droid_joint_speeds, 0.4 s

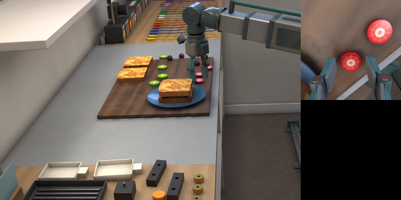R joints 20 99 64 69 0 -99 25, 599 -201 893, 0 0 -100, -71 -71 0, 46. Torso joints 535. Base. Camera 446 1508 1538, 18 -90 -39, -98 -15 -10

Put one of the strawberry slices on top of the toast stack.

[0.00, -0.02, -0.002, -0.002, 0.00, 0.02, 0.00, 0.52, 0.000, 0.000, 0.000, 0.000]
